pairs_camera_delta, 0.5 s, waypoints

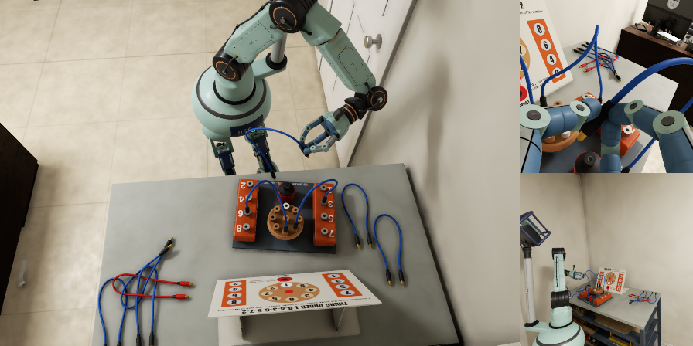R 131 -74 1109, -79 61 -6, -48 -56 68, 5, tips 0 -14 144, 6 7 144, -4 7 142. Base. Camera 1213, 0 -49 -87

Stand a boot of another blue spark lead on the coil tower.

position x=-5 y=+45 z=+64 rotation rx=+3.7 ry=-10.8 rz=+1.0 grip=+15 thumb thumb_x=+0 thumb_y=+24 thumb_z=-15 index index_x=-26 index_y=-19 index_z=-24 middle middle_x=+22 middle_y=-17 middle_z=-20 | base forward=+0 left=+0 turn_left=+0.0
